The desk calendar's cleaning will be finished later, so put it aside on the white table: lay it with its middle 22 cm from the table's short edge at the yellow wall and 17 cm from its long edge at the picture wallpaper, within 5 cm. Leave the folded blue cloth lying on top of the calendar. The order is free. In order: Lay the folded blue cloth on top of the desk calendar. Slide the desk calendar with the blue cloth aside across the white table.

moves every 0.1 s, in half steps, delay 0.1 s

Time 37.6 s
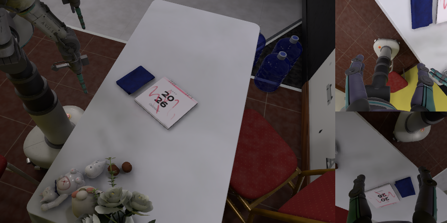C557 R436667386500600500455500589083t500450596i508549597m492549597e410576375 L430646440500600500545500411083t500550596i508451597m492451597e395601483

hold
R504500506500510502500t500504500i500496500m500496500
R513498514500528504500t500507500i500493500m500493500 L498500502
R523498521500548504500t500510500i500490500m500490500 L498500504
R531498529500564506500t500511500i500489500m500489500 L496498506
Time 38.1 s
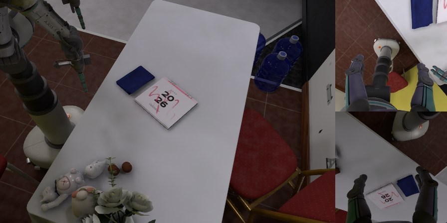C557 R439667388498600500474499597075t500457596i508542597m492542597e413577378 L429646440500600500545500411083t500550596i508451597m492451597e395601484

R535498533502576508500t500509500i500489500m500489500 L496498506
R537498537504582508500t500507500i500489500m500489500 L496500508
R539498536506582508500t500506500i500489500m500489500 L494500510
R539498536508582508500t500505500i500490500m500490500 L494500510
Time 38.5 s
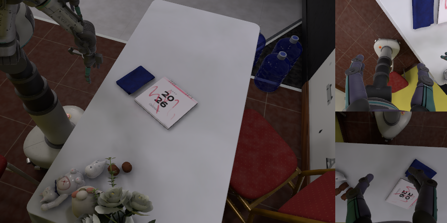C557 R447667396493600506534497594053t500466597i508530597m492530597e418579385 L428646442500600500545500411083t500550596i508451597m492451597e394600486

R537498537508584506500t500506500i500496500m500496500 L494500510
R537498535508584504500t500507500i500496500m500496500 L492500512
R537498537508584502500t500498500 L493498514
R537498537510582502500t500507499i500490498m500490498 L493498514
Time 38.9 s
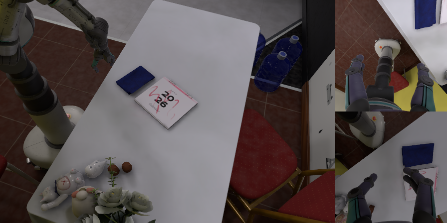C557 R455667405496599516584494555041t500472597i508524597m492524597e421582391 L427646445500600500545500411083t500550596i508451597m492451597e392600488

R537498537510582500500t500499500i500499500m500499500 L493500514
R537498537510584498500t500503500i500501500m500501500 L493500514
R535498537510584496500t500505499i500499500m500499500e494512548 L493500514
R535498537510584496500t500503500i500502500m500502500 L493500514
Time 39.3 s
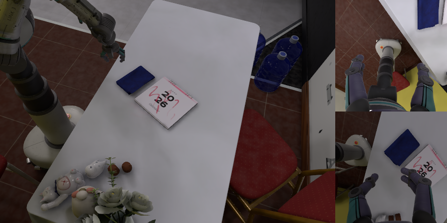C557 R464666413510597521599492494037t500474596i508522597m492522597e421584400 L425646448500600500545500411083t500550596i508451597m492451597e391600491

R537496537508584494500 L493500514
R537498537506584494500 L493498514
R536498539506582492500e486526561 L493498514
R536498541506582492500e488528553 L493500514
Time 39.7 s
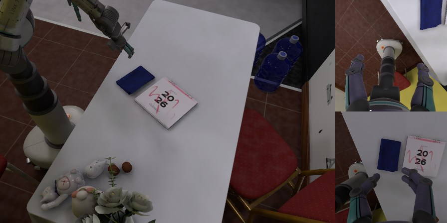C557 R472666421526595515576489436035t500476596i508523597m492523597e418589413 L424646451500600500545500411083t500550596i508451597m492451597e389600494

R535498537504582492500e488536553 L492500512
R533498535502578490500e496536542 L494500510
R533498535502574490500e507532526 L494500508
R535498535500576492500e521536515 L496500508
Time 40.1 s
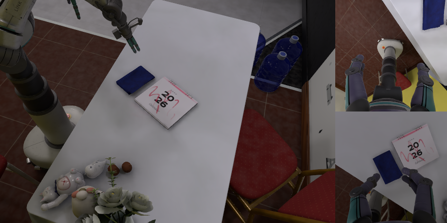C557 R480665429536593497527487405036t500476596i508523597m492523597e418597422 L423646453500600500545500411083t500550596i508451597m492451597e387600496

R535498535498576492500e529546515 L496498508
R533498535498574490500e533554513 L496498506
R529498533498568492500e540564506 L496500504
R525498525498554494500e538564499 L498500504
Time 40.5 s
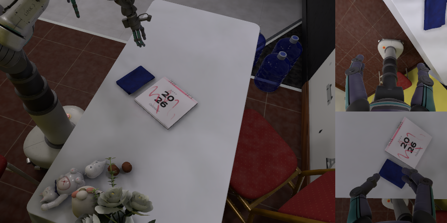C557 R487665437534591475473484405036t500476596i508523597m492523597e425609424 L422646455500600500545500411083t500550596i508451597m492451597e386600498

R519498515498536496500e534554493 L498500504
R508498508500518498500e520530493
R502498502500506498500
hold
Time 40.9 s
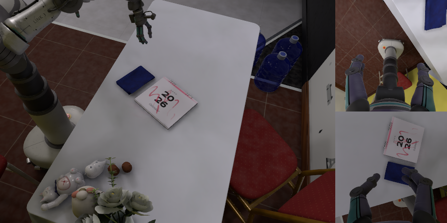C557 R490665438531590469456484411036t500476596i508523597m492523597e430616423 L422646455500600500545500411083t500550596i508451597m492451597e386600498

hold
hold
R500508500e500506500 L500506500e500506500
R498518500e500518500 L500518500e500518500
R500530500e500530500 L500530500e500532500
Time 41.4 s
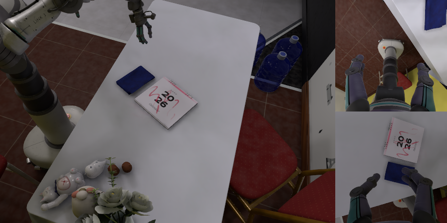C557 R490666439531590469456484411036t500476596i508523597m492523597e429618424 L422648456500600500545500411083t500550596i508451597m492451597e386602498

R500540500e500540500 L498540498e500540500
R500550500e502546500 L498550498e502544500
R500548500e500544500 L500548500e502544500
R500542500e500540500 L500542500e500542500
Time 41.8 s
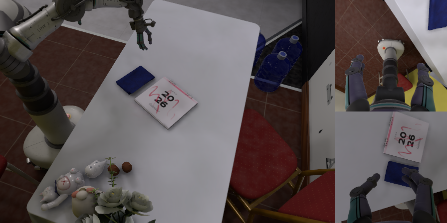C557 R490677439531590469456484411036t500476596i508523597m492523597e430627424 L422659455500600500545500411083t500550596i508451597m492451597e386611498

R498542500e500542500 L500542500e500542500
R500542500e500542500 L500542500e500544500
R500540500e500542500 L500542500e500542500
R500540500e500542500 L500540500e500542500
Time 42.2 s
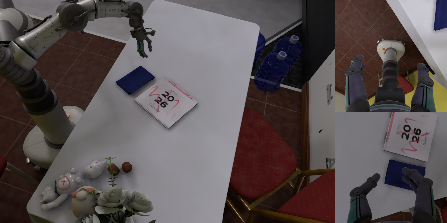C557 R490686439531590469457484411036t500476596i508523597m492523597e430637424 L422667455500600500545500411083t500550596i508451597m492451597e386621498

R498540500e500540500 L500540500e500542500
R500538500e500540500 L500540500e500540500
R500536498e500540500 L498538500e500538500
R500540500e500542500 L498540500e500540500
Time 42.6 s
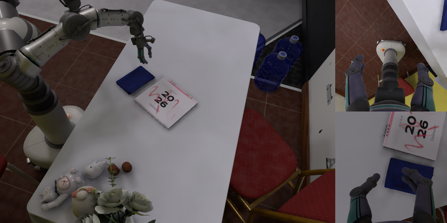C557 R490695439531590469456484411036t500476596i508523597m492523597e430646424 L422676455500600500545500411083t500550596i508451597m492451597e386630498

R500540500e500540500 L500538500e500540500
R500538500e500538500 L500538500e500540500
R498536500e500538500 L500536500e500538500
R498528500e498536500 L500528500e498536498
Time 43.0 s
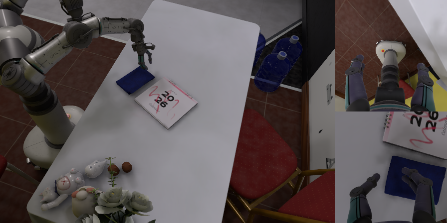C557 R490703439531590469456484411036t500476596i508523597m492523597e430654424 L422685455500600500545500411083t500550596i508451597m492451597e386639498

R500516500e500524498 L500516498e498524498
Re500508498
hold
hold
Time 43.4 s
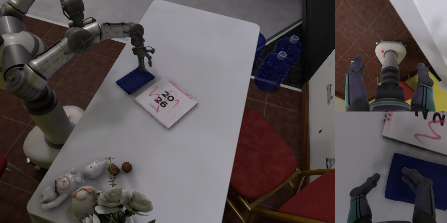C557 R490706439531590469456484411036t500476596i508523597m492523597e430657423 L422687455500600500545500411083t500550596i508451597m492451597e386641498

hold
hold
R498502498500502500500
R496502496500508500500
R494502494500514500500
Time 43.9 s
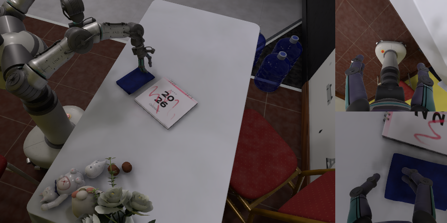C557 R489707438531590468455484412036t500476596i508523597m492523597e430657424 L422688455500600500545500411083t500550596i508451597m492451597e386641498

R492504494500514500500
R492506496502512500500
R494508496502510500500
R496508496500508500500
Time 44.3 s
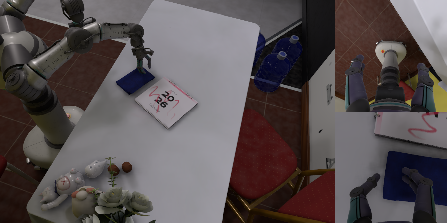C557 R488708437528590466447485417036t500476596i508523597m492523597e429658424 L422688455500600500545500411083t500550596i508451597m492451597e386641498

R498510498
R500510500
R500510500
R500512500
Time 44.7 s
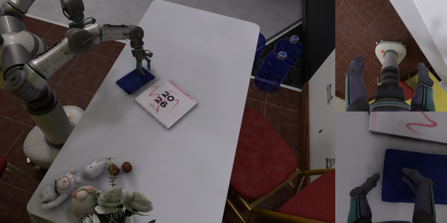C557 R487710437527590465445485418036t500476596i508523597m492523597e430659424 L422688455500600500545500411083t500550596i508451597m492451597e386641498

R500512500
R500498498
R498498498t500499500
hold
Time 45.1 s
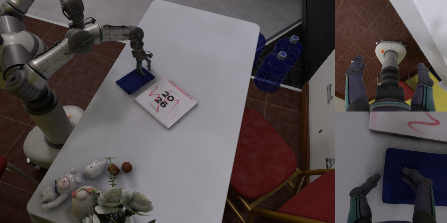C557 R488710437527590465444485418036t500476596i508523597m492523597e430659424 L422688455500600500545500411083t500550596i508451597m492451597e386641498

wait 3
R500500500
R500502500t500502500i500498500m500498500
Rt500505500i500495500m500495500
hold
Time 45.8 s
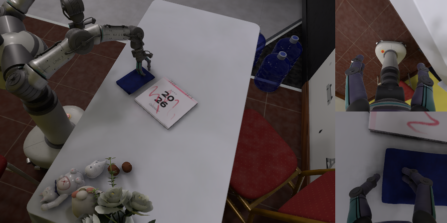C557 R487710437527590465445485418035t500476596i508522597m492523597e430659424 L422688455500600500545500411083t500550596i508451597m492451597e386641498

R500502498t500505500i500495500m500495500
Rt500505500i500495500m500495500
Rt500505500i500495500m500495500
Rt500505500i500495500m500495500
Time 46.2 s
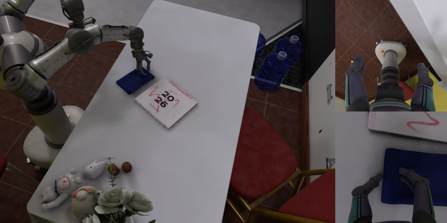C557 R487711437527590465445485418024t500483596i508516597m492520597e430659424 L422688455500600500545500411083t500550596i508451597m492451597e386641498

Rt500505500i500495500m500494500
Rt500505500i500495500
Rt500505500i500495500m500494499
Rt500505500i500495500m500493499
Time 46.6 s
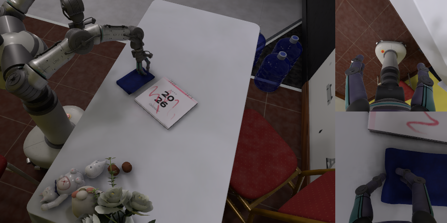C557 R487710437526590465445484418015t500488596i508511597m492519598e430659424 L422688455500600500545500411083t500550596i508451597m492451597e386641498

Rt500505500i500495500
Rt500505500i500494500
Rt500505500i500494500m500494500
Rt500505500i500494500
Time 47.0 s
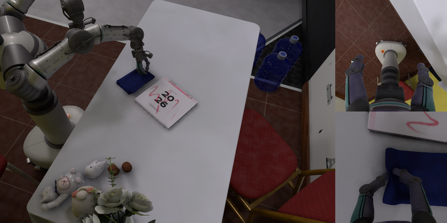C557 R487710437526590465445484418009t500492596i508507598m492517597e430659424 L422688455500600500545500411083t500550596i508451597m492451597e386641498

Rt500506500i500493499m500494500
Rt500507499i500491498m500493499
Rt500508499i500491498m500492499
Rt500503498i500495498
